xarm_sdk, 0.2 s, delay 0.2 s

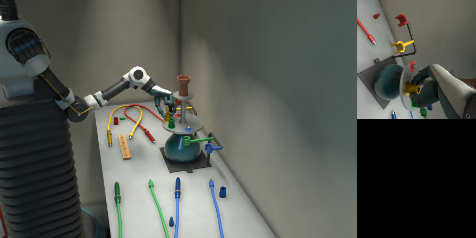R 546 -307 222, -2 -54 -84, 100 -4 0, 19, tips 15 27 124, 25 60 126, 6 63 126, -10 42 57, -22 41 52. Base. Camera -152 -1603 922, 45 77 -44, 87 -50 1
arm.set_servo_cartesian([545.6, -307.4, 221.5, 179.8, 32.7, 87.4])
arm.set_gripper_position(172)
arm.move_thumb(14.9, 27.2, 124.4)
arm.move_index(24.7, 59.9, 126.1)
arm.move_middle(6.2, 63.4, 126.3)
arm.move_ring(-9.8, 42.2, 57.5)
arm.move_little(-22.0, 41.5, 52.0)
base.move(0.0, 0.0, 0.0)

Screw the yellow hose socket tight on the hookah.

arm.set_servo_cartesian([542.4, -309.9, 220.0, 180.0, 32.6, 116.9])
arm.set_gripper_position(263)
arm.move_thumb(14.7, 25.8, 124.3)
arm.move_index(23.7, 70.5, 125.0)
arm.move_middle(6.1, 68.0, 124.8)
arm.move_ring(-10.0, 39.1, 61.9)
arm.move_little(-22.2, 40.5, 55.3)
base.move(0.0, 0.1, 0.0)
